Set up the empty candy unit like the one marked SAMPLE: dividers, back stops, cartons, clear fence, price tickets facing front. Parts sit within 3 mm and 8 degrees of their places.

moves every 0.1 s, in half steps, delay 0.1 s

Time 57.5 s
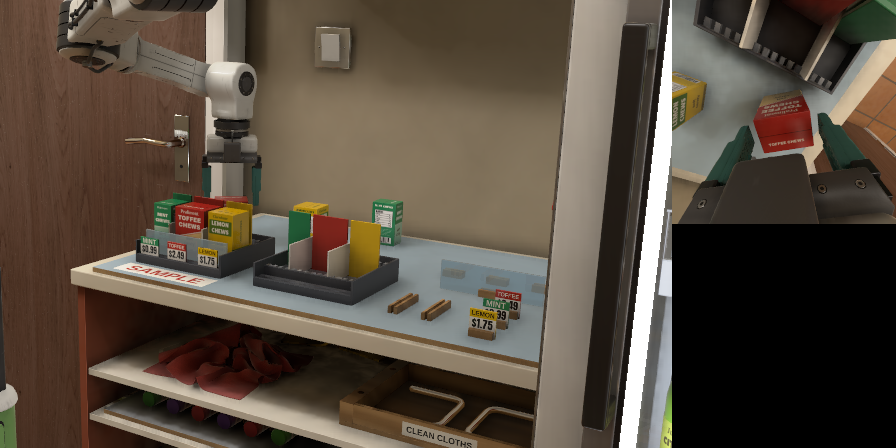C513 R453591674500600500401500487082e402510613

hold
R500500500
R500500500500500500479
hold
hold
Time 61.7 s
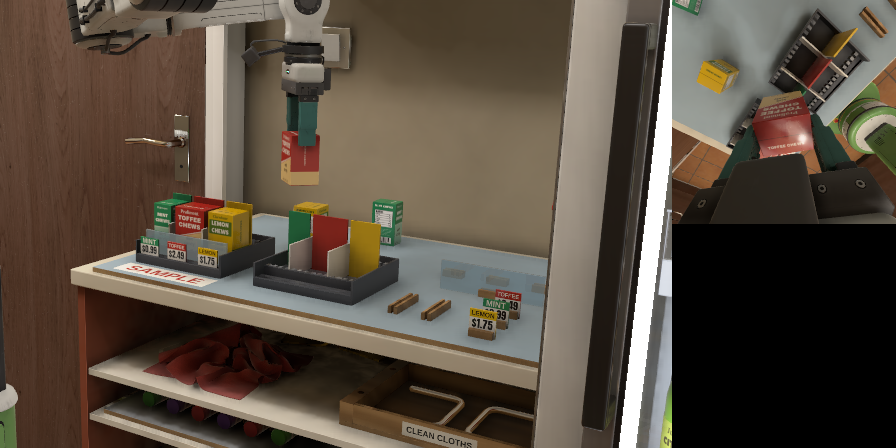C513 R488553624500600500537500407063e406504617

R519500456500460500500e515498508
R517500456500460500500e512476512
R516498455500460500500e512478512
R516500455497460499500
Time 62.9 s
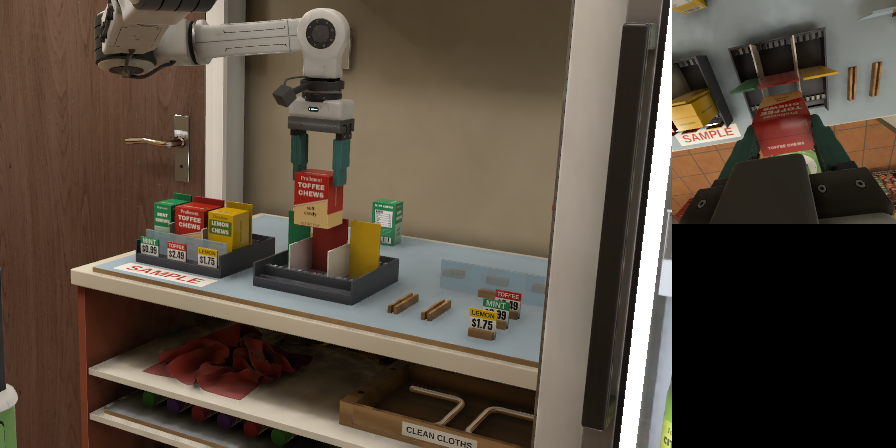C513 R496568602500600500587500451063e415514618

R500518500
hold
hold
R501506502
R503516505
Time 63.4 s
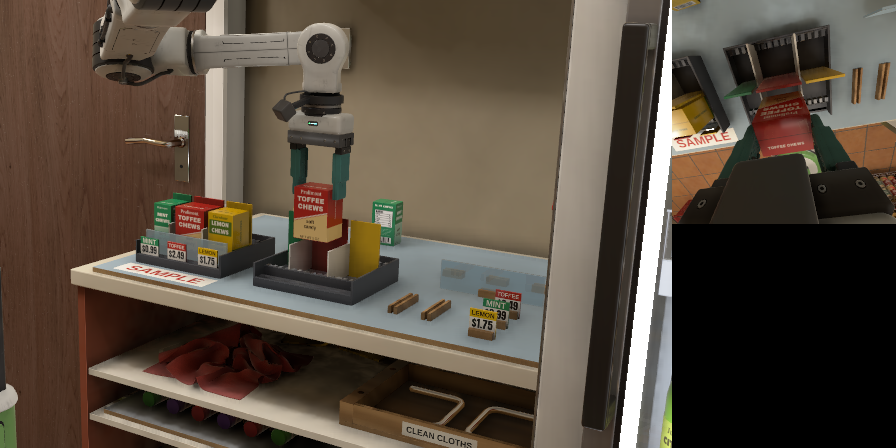C513 R496571602500600500587500451063e414516617

R504526509
R505532511
R504538509
R503540507
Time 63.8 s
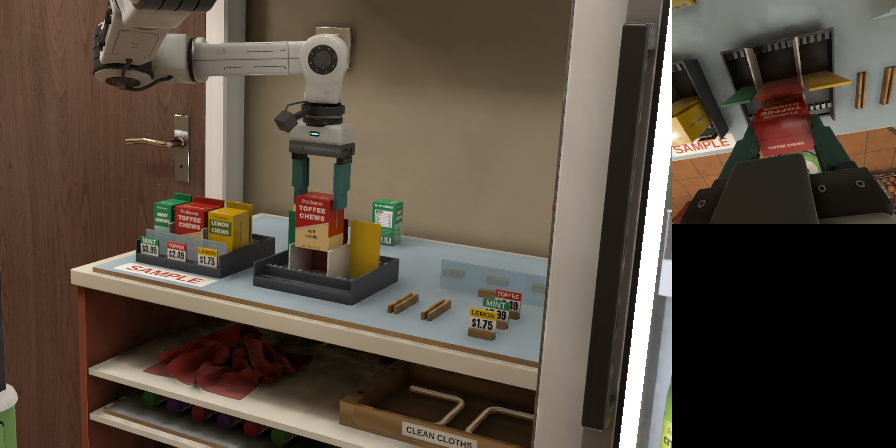C513 R496577603500600500587500451063e415519616

R503538505
R501534502
R498528501e501506497
R499520498
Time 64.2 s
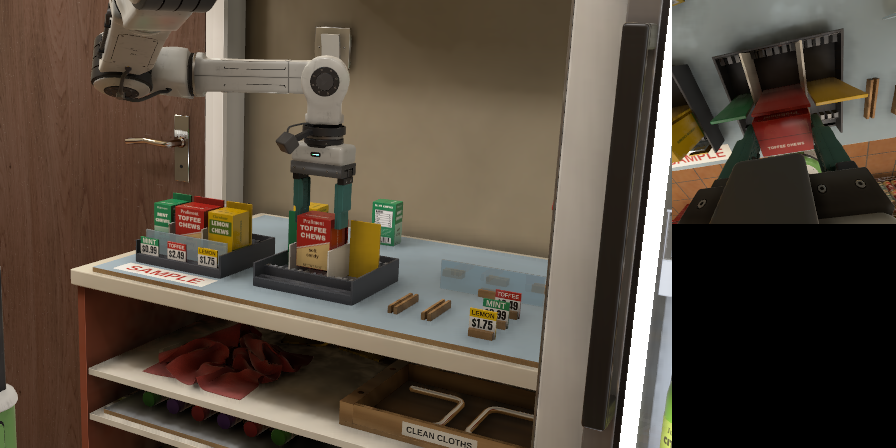C513 R497585604500600500587500451063e415523614

R500512500
R500506500
hold
hold
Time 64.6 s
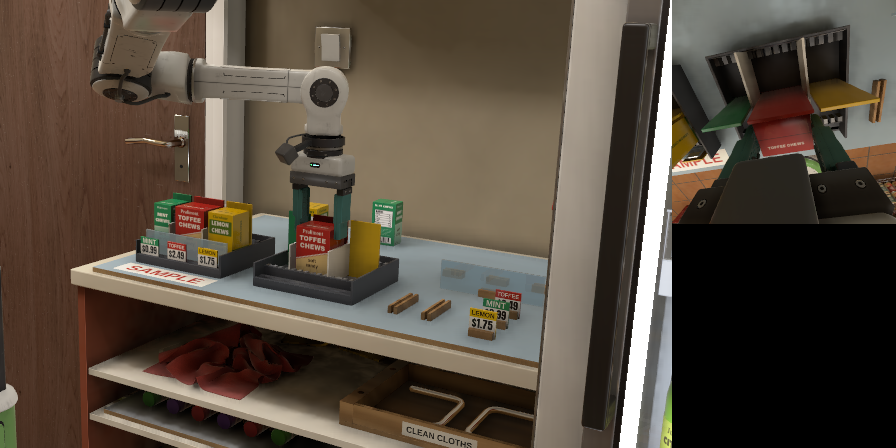C513 R497588605500600500587500451063e415523614

R500500500500500500513
hold
hold
hold
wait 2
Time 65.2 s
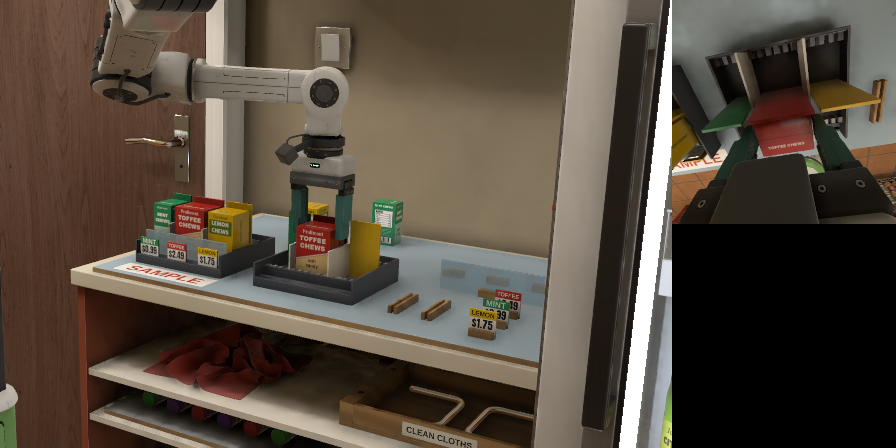C513 R497588605500600500587500451076e415523614

hold
hold
R499480498
R500458500
R502436504500498500500
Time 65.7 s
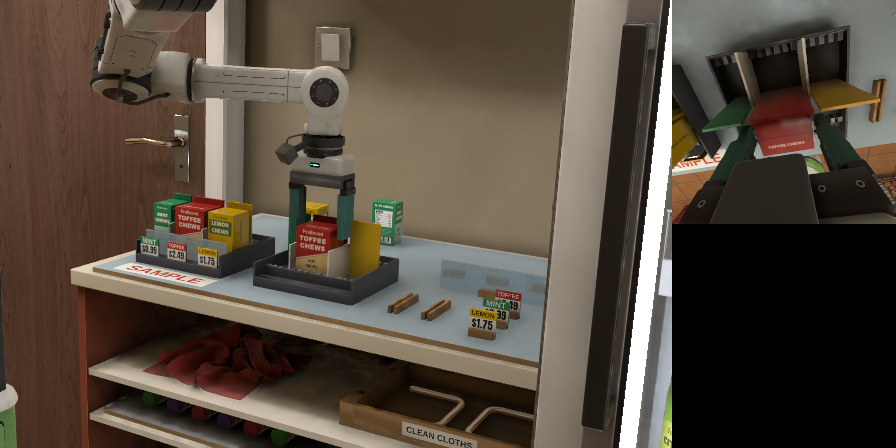C513 R497585604500600500587500451076e415521615

R504426509500494500482
R510438526500484500500
R519460544500472500500
R525484557500464500500e524486513
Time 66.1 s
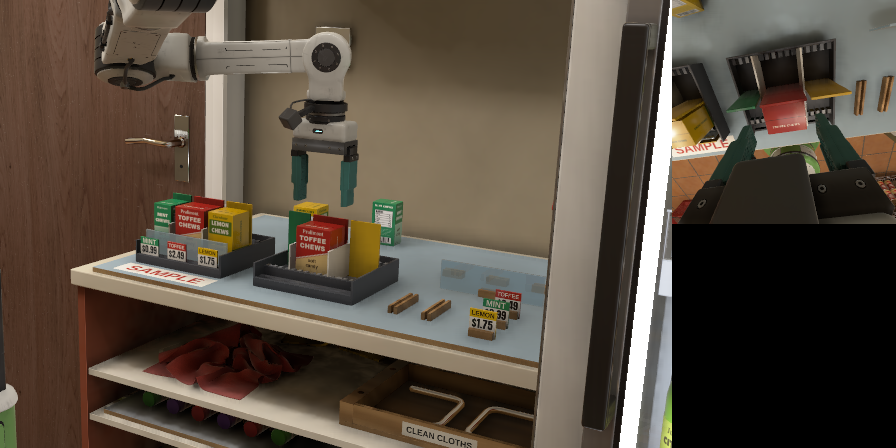C513 R498572608500600500591500458074e417517618

R527496560500462500500e525494510
R526502563500462500500e526502508
R525504561500462500500e528506507
R525506561502462499500e528500509
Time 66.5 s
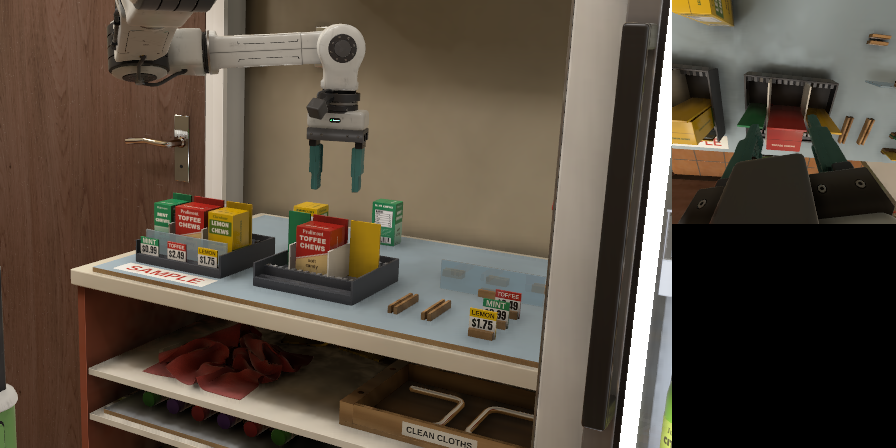C513 R504571621500600500599500484058e422516620

R527504560502464499500e530502508
R526504563500464500500e533500509
R527504560500462500500
R525504561502462499500
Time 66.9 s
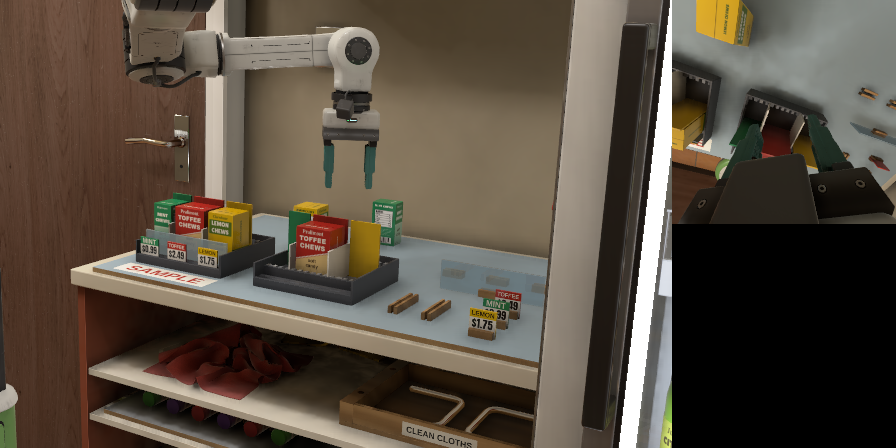C513 R509572634500600499599500512058e429516622

R527502560502462499500
R525504561500462500500
R525504561500462500500
R525504561502464499500
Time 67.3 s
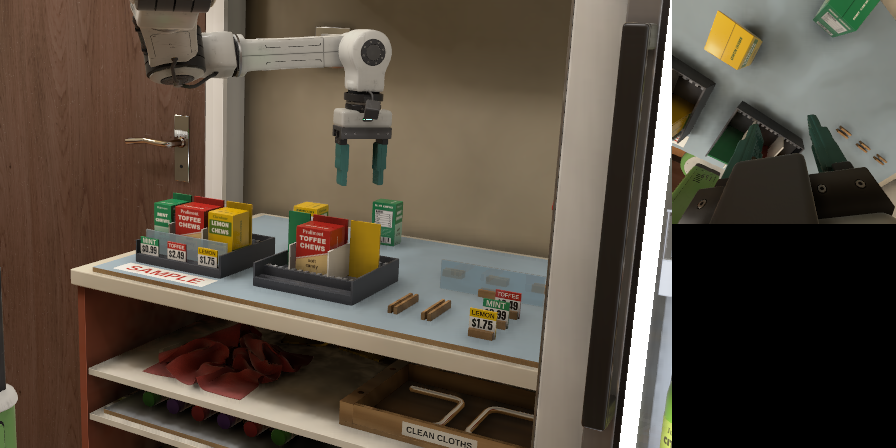C513 R515573647500600499592501539058e437516623

R527502560502464499500e542486509
R527502560502462499500
R527502560502462499500
R527504560502464499500
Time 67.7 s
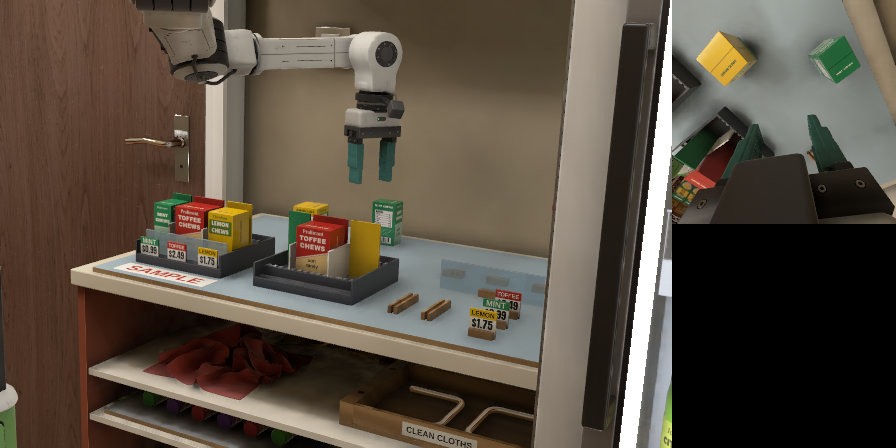C513 R520574660500600500578500562058e447514624

R526504559500464500500
R522504556500466500500
R521502550502470499500
R520502546502472499500
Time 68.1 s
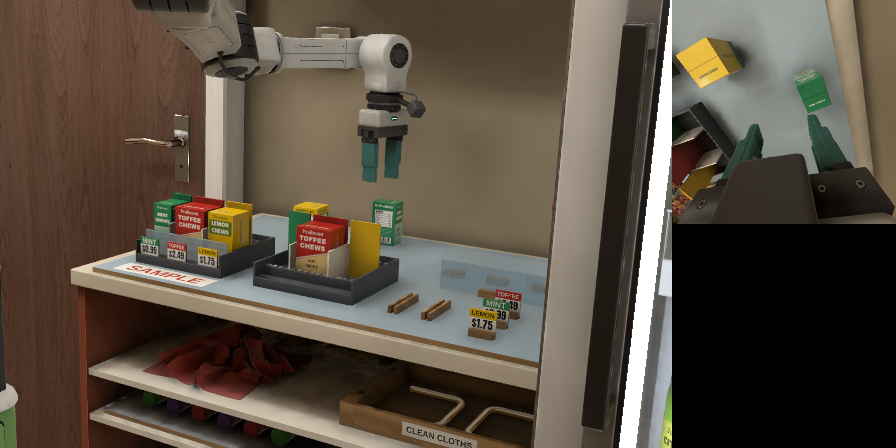C513 R525575672500600499560501580058e459512624

R517504541503474501500
R514510533503480501500
R509514524500486500500
R506518517500490500500
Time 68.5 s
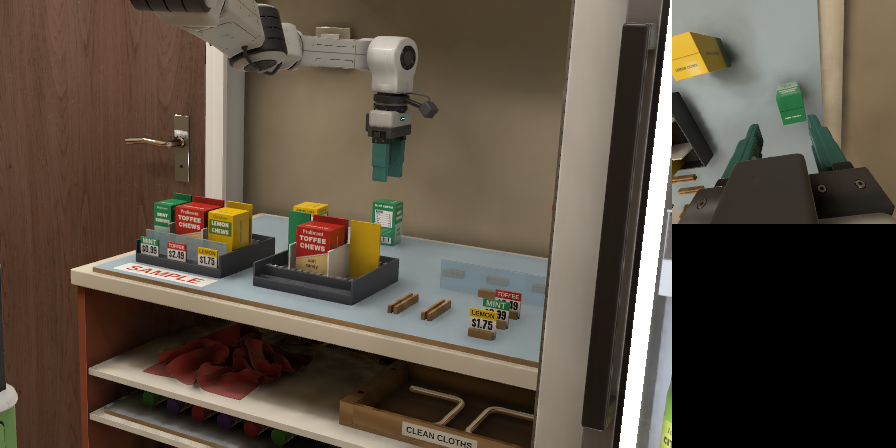C513 R528577680500600500546500589058e470509623

R504518509
R502516504502498499500
R501510502
hold
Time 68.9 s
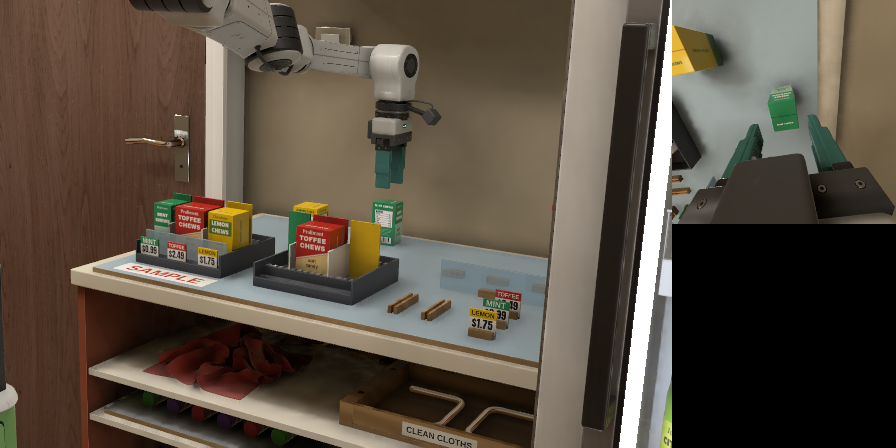C513 R529580682500600500542500591058e473510622

hold
hold
hold
R499512498
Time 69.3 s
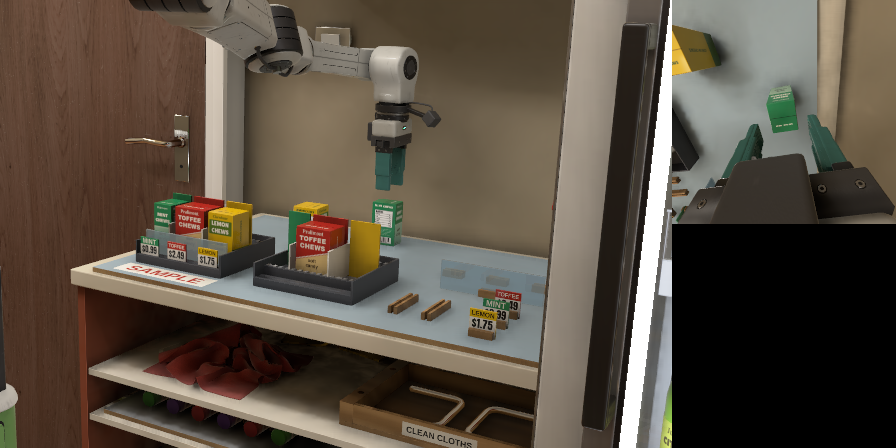C513 R529581682500600500542500591058e473510622

R499526498500502500500
R501538497
R504536498500502500500
R501528497
